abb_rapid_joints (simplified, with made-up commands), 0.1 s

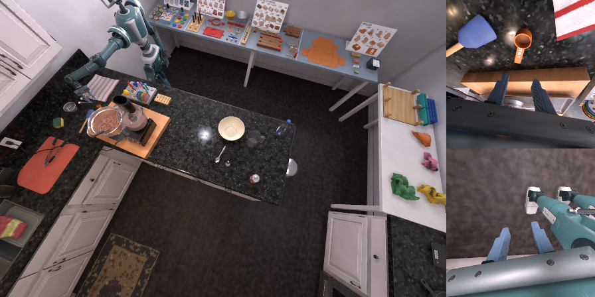R joints 2 26 -114 23 30 20 -112, 3 -335 478, -8 26 -96, -21 94 27, 40. L joints 106 83 -123 52 -109 89 -69, 256 784 1031, -41 35 -84, -64 -77 0, 42. Torso joints 486. Base. Camera -1116 1506 2273, 3 -33 -94, -99 -15 2
T_ROB_R: MoveAbsJ [1.8,25.9,-114.1,23.2,30.0,20.0,-112.2], v10, fine, tool0;
T_ROB_R: g_MoveTo 40.4;
T_ROB_L: MoveAbsJ [105.9,82.8,-123.2,51.7,-108.8,88.5,-69.2], v10, fine, tool0;
T_ROB_L: g_MoveTo 41.7;
Set_torso [486.0];
Set_base [0.0,0.0,0.0];

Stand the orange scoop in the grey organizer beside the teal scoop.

T_ROB_R: MoveAbsJ [1.9,26.4,-113.7,24.2,30.1,19.5,-112.8], v40, fine, tool0;
T_ROB_L: MoveAbsJ [101.0,80.8,-122.0,48.0,-107.7,85.6,-70.4], v200, fine, tool0;
Set_base [-0.1,0.0,0.0];
